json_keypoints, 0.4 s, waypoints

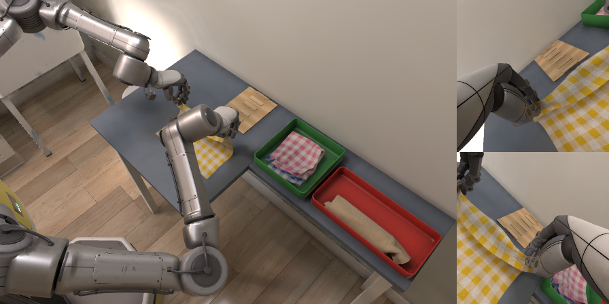R 684 -187 113, 5 2 -100, 96 28 6, 0, tips 18 48 132, 25 61 135, 6 59 133, -11 57 131. L 682 33 95, 3 -1 -100, -100 9 -3, 0, tips 18 -47 132, 24 -62 135, 6 -63 135, -11 -59 131. Base. Camera 293 -709 968, 34 45 -83, 73 -68 -7
{"right": {"points": [677.2, -190.3, 232.4, 673.9, -190.2, 112.0, 693.1, -184.5, 113.1], "thumb": [18.3, 47.9, 131.6], "index": [24.7, 61.4, 134.6], "middle": [5.8, 59.2, 133.4], "ring": [-11.0, 57.4, 131.4]}, "left": {"points": [677.9, 33.9, 215.4, 672.0, 33.8, 95.1, 691.9, 32.0, 95.8], "thumb": [18.1, -46.7, 132.1], "index": [23.8, -61.8, 134.7], "middle": [6.0, -63.4, 134.8], "ring": [-11.2, -58.8, 131.1]}, "base": [0.0, 0.0, 0.000]}

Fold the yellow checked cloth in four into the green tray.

{"right": {"points": [673.1, -189.7, 227.5, 662.5, -191.5, 107.6, 681.8, -186.2, 107.5], "thumb": [19.3, 60.9, 126.6], "index": [23.0, 52.3, 131.1], "middle": [5.8, 57.1, 132.4], "ring": [-11.0, 57.8, 131.4]}, "left": {"points": [678.2, 33.1, 212.9, 663.4, 34.0, 93.4, 683.3, 32.2, 92.6], "thumb": [19.1, -60.9, 126.0], "index": [22.7, -53.2, 131.0], "middle": [5.9, -58.1, 132.7], "ring": [-11.2, -58.7, 131.2]}, "base": [0.0, -0.2, 0.000]}
